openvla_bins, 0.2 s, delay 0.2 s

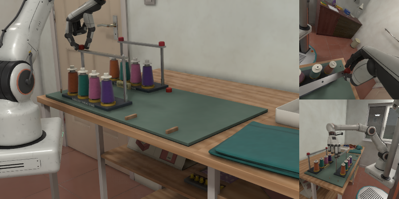R -287 -231 1704, 4 96 26, -100 2 7, 19, tips 21 47 176, 33 87 178, 9 86 177, -14 57 91, -30 56 83. Base. Camera 466, -3 -96 -28

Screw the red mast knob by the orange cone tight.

128 129 128 130 190 145 3 128 128 128 128 127 128 128 127 128 128 128 126 128 128 127 128 128 128
